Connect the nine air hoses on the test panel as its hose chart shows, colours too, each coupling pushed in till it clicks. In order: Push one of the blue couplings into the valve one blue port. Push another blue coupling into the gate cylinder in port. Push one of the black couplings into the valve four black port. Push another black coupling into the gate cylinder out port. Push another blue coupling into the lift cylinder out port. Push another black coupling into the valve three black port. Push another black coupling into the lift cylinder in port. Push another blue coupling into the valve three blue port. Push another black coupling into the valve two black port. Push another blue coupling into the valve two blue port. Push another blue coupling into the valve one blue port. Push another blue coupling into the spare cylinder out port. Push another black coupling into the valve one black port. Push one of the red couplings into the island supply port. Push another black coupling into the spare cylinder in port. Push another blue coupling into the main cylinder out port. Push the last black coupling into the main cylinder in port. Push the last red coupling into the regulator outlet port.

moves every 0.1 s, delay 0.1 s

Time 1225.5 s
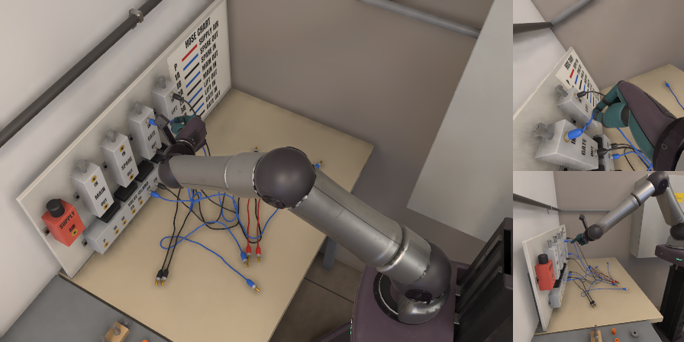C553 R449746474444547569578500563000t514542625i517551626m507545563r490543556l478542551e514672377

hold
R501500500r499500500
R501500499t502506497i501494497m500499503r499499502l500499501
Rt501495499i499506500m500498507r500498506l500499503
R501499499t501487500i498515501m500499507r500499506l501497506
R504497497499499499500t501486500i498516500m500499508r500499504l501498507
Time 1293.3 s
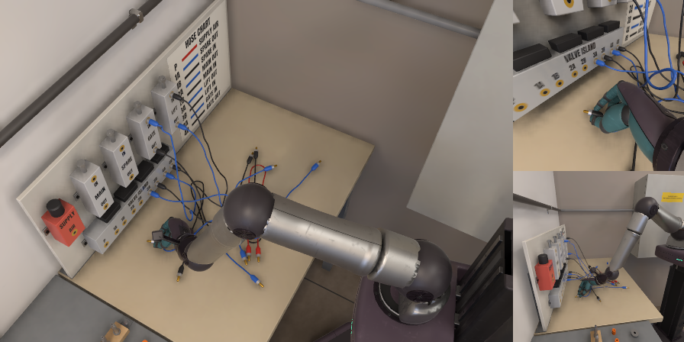C553 R433815426436577504506500600002t516534625i516558626m507544568r490541561l479540555e499698377

R501497500500501499500
R502493499500502498500
R505490496
R508490493500502499500
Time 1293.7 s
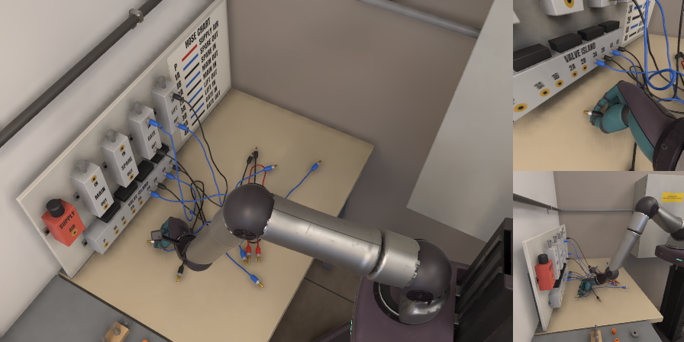C553 R433814426437578505507500600002t515533625i516558626m507544568r490541561l479540555e499698377

R510494493i501494499
R509500494t501506499
R506503496
R504506498
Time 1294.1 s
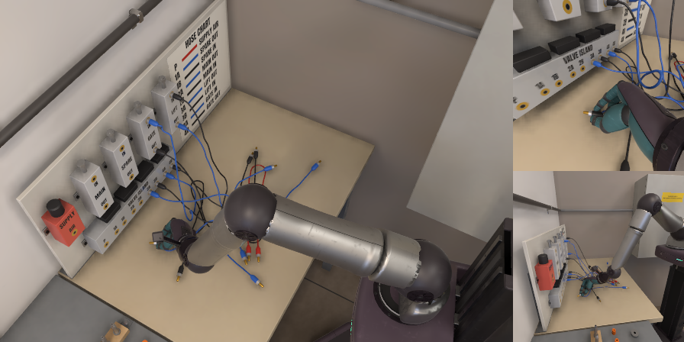C553 R436813424438578506509500600002t515533625i516558626m507544568r490541561l479540555e500695375

R502506499
R501505500
R501505500
R502505500
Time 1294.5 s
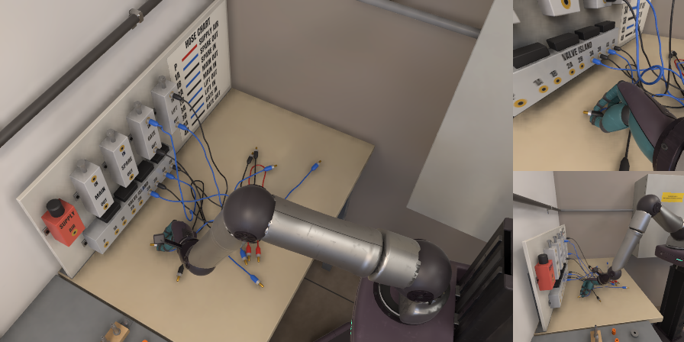C553 R436814424437578506509500600002t516533625i516558626m507544568r490541561l479540555e500696375

hold
hold
hold
hold
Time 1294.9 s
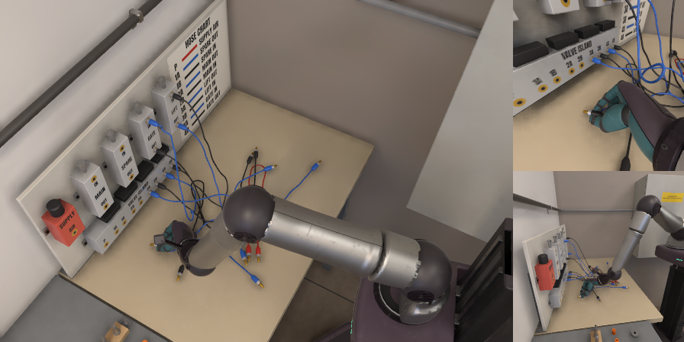C553 R436815424437578506509500600003t517533625i516558626m507544568r490541561l479540555e499697375

hold
hold
hold
hold
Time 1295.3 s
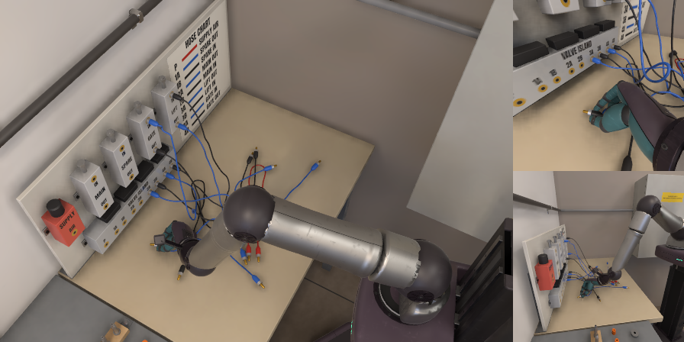C553 R436815424437578506509500600003t517533625i516558626m507544568r490541561l479540555e499697375

hold
hold
hold
hold
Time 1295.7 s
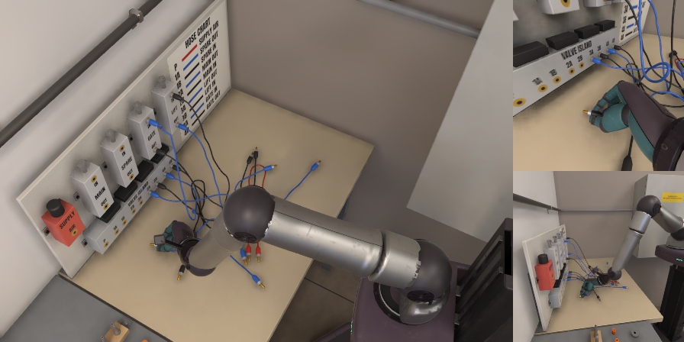C553 R436815424437578506509500600003t517533625i516558626m507544568r490541561l479540555e499697375

hold
hold
hold
hold
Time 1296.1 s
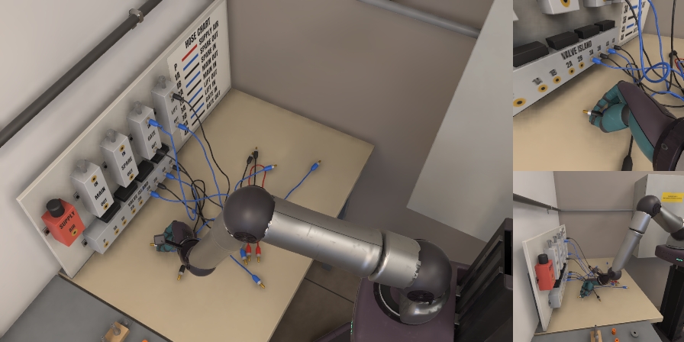C553 R436815424437578506509500600003t517533625i516558626m507544568r490541561l479540555e499697375

hold
hold
hold
hold
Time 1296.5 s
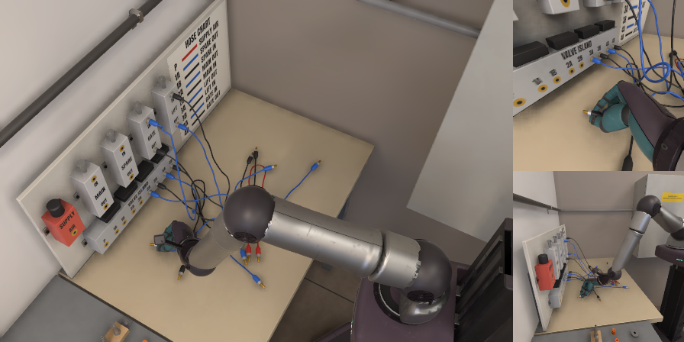C553 R436815424437578506509500600003t517533625i516558626m507544568r490541561l479540555e499697375

hold
hold
hold
hold
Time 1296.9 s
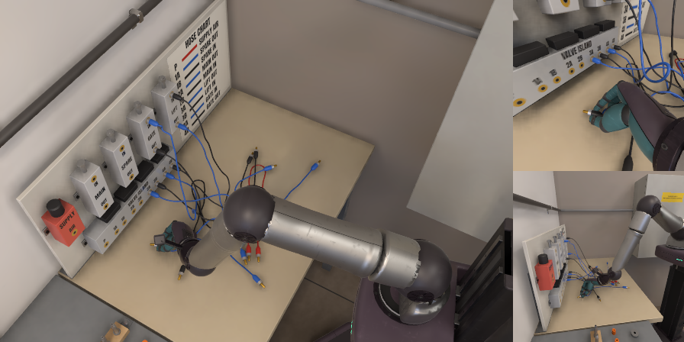C553 R436815424437578506509500600003t517533625i516558626m507544568r490541561l479540555e499697375

hold
hold
Rt498506498
hold
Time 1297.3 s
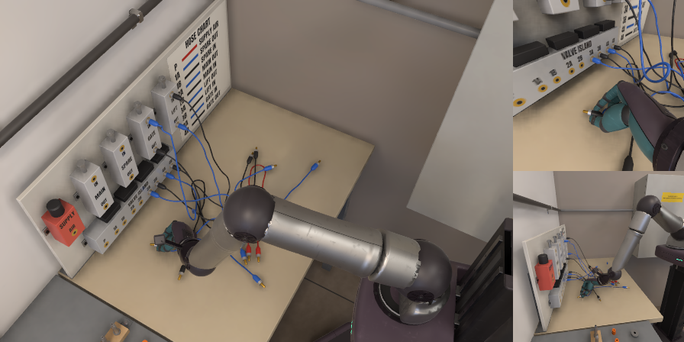C553 R436815424437578506509500600003t517533625i516558626m507544568r490541561l479540555e499697375

hold
hold
hold
hold
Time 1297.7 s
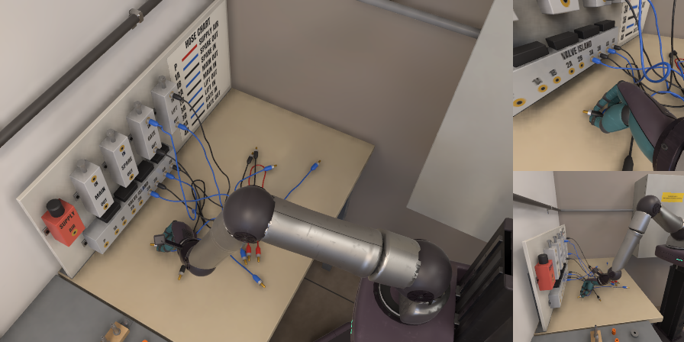C553 R436815424437578506509500600003t517533625i516557626m507544568r490541561l479540555e499697375

hold
hold
hold
hold
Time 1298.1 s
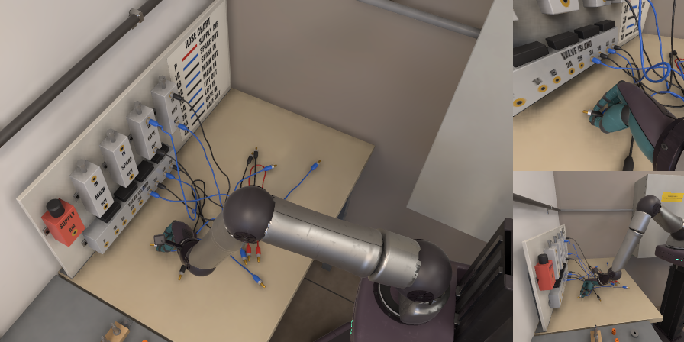C553 R436815424437578506509500600003t517533625i516557626m507544568r490541561l479540555e499697375

hold
hold
hold
hold
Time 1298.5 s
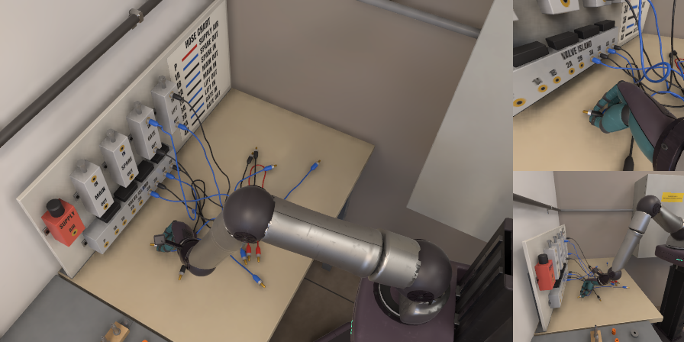C553 R436815424437578506509500600003t517533625i516557626m507544568r490541561l479540555e499697375

hold
hold
hold
hold
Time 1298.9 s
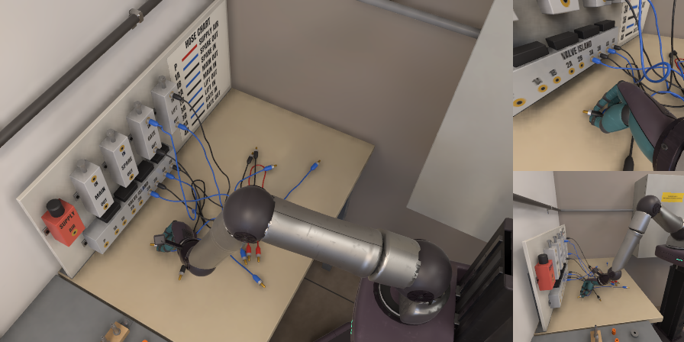C553 R436815424437578506509500600003t517533625i516557626m507544568r490541561l479540555e499697375

hold
hold
hold
hold
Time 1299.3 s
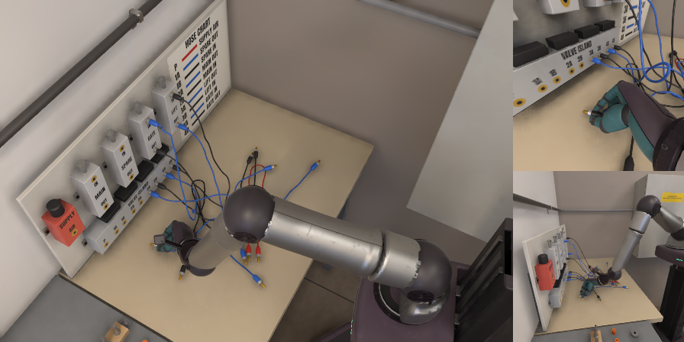C553 R436815424437578506509500600003t517533625i516557626m507544568r490541561l479540555e499697375

hold
hold
hold
R501501500t498510497i501491497
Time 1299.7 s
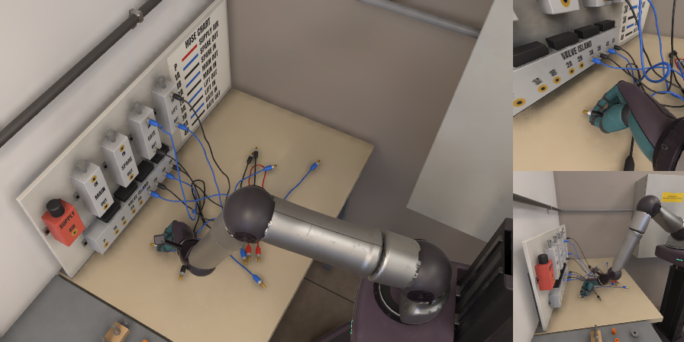C553 R436815424437578506509500600003t517533625i516557626m507544568r490541561l479540555e499697375

R501497500t499514495i502488495m500501498r500501498l500501499
R502493500m500500497r500500497l500501498
R503489500t499514496i502486496m500500497r500501497
R505488500t500510497i501490497m500500497l500501498
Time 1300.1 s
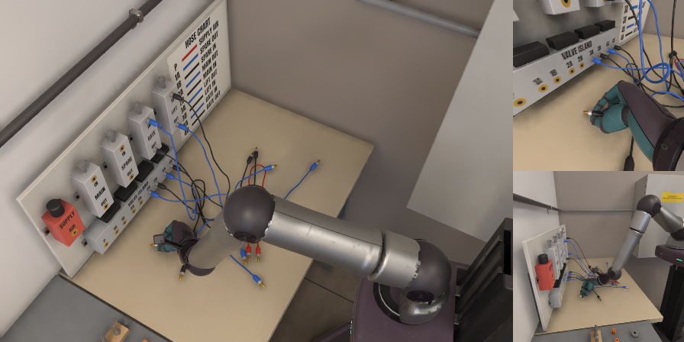C553 R436814424438578506509500600002t515534624i516558626m507544566r490541558l478541553e500696375

R507491500t501507499i501492498m500501499r499501499l500500499
R509496500m500500501r499500500l500499500
R509502500m500500502r500500501l501499501
R507505500r500500502
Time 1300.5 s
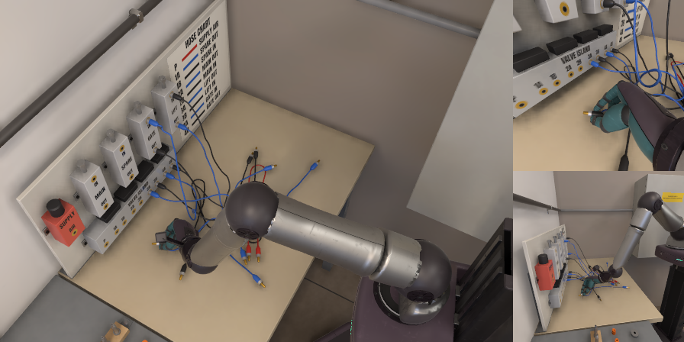C553 R438812423438578506509500600003t515534625i516557626m507544565r490542557l478541552e501693375

R504505500
hold
hold
hold
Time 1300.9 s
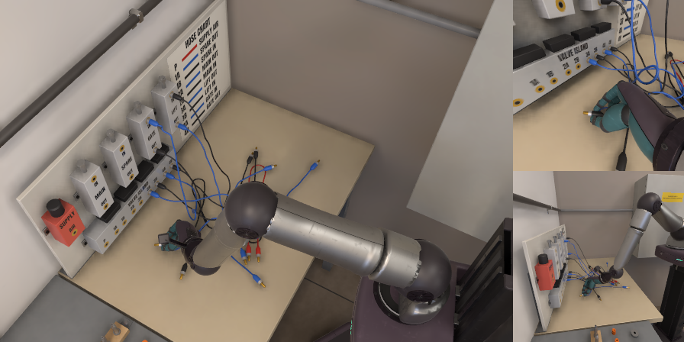C553 R439813423438578506509500600003t515534625i516558626m507545566r490542559l479541553e500694375

hold
Rt502508498m500500501l500500501
hold
hold
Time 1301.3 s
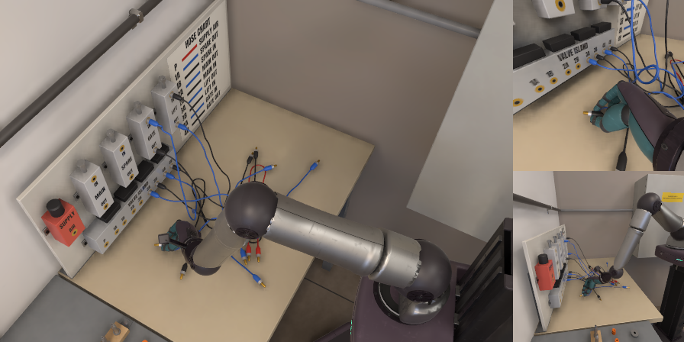C553 R439813423438578506509500600003t515534625i516558626m507544566r490542559l479541553e500694375

hold
hold
hold
hold
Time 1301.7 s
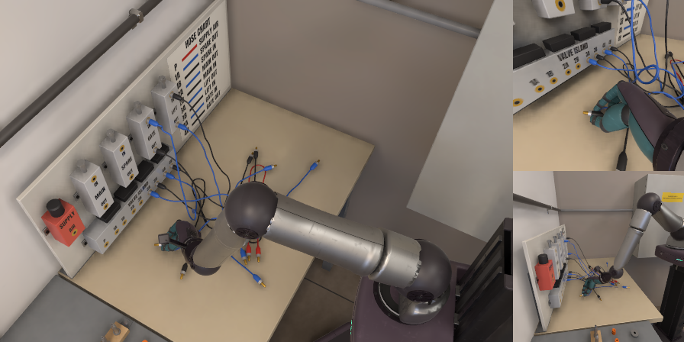C553 R439813423438578506509500600003t515534625i516558626m507545567r490542559l478541554e500694375

hold
hold
hold
hold
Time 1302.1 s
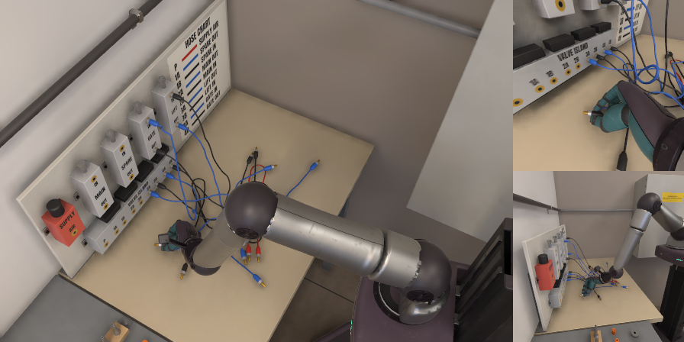C553 R439813423438578506509500600003t515534625i516558626m507545567r490542559l478541554e500694375

hold
hold
hold
hold
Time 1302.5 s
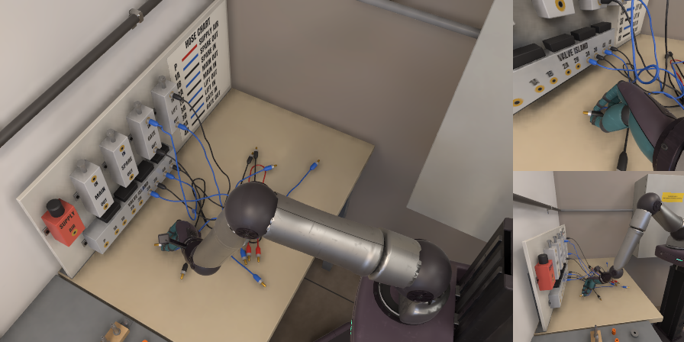C553 R439813423438578506509500600003t515534625i516558626m507545567r490542559l478541554e500694375

hold
hold
R501502501t502507498i501493498
R501504501m500499501r500499501
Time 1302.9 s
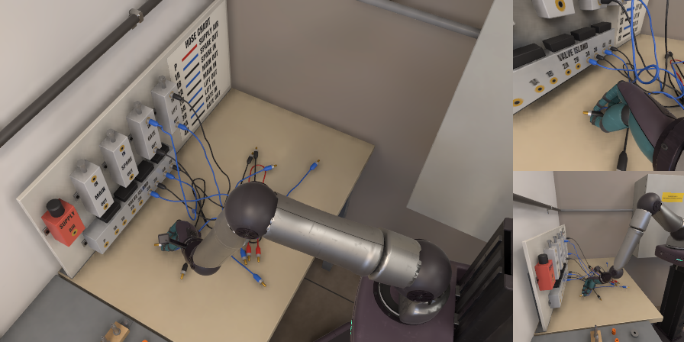C553 R439813423438578506509500600003t515534625i516558626m507545567r490542559l478541554e500694375

R501505501
R501505500l501499501
R501505500
R502505499
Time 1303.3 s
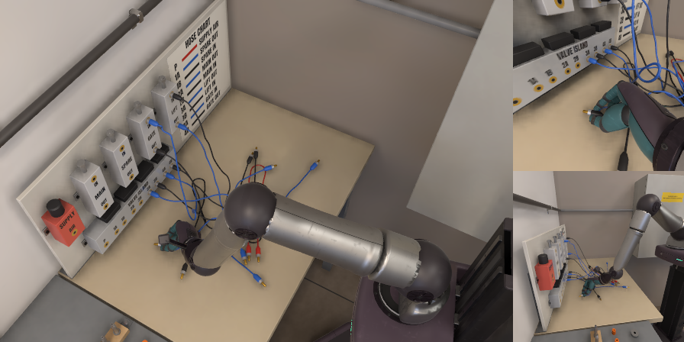C553 R439815424437578506509500600002t518534625i516558627m507544567r490541560l479540554e500695376

Rt498506498i500494498m500500501
hold
R502504500r500500501l500500501
Rm500500501
